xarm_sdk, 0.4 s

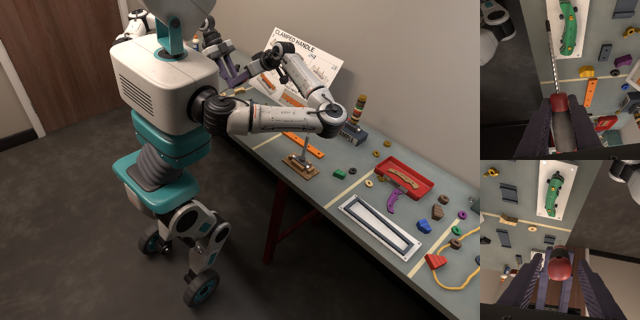R 384 1 230, 0 71 -71, -100 0 0, 56. L 385 42 191, 0 -66 -75, 100 0 0, 27. Base. Camera -446 -780 889, 53 49 -70, 71 -71 5
right.set_servo_cartesian([384.3, 1.1, 230.0, -180.0, 45.0, -90.1])
right.set_gripper_position(370)
left.set_servo_cartesian([385.4, 41.6, 190.9, -179.9, 41.7, 90.1])
left.set_gripper_position(181)
base.move(0.0, 0.0, 0.0)

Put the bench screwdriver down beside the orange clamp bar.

right.set_servo_cartesian([384.5, -45.3, 277.0, -179.9, 45.0, -90.0])
left.set_servo_cartesian([385.2, 41.6, 191.2, -179.9, 41.6, 90.3])
left.set_gripper_position(1)
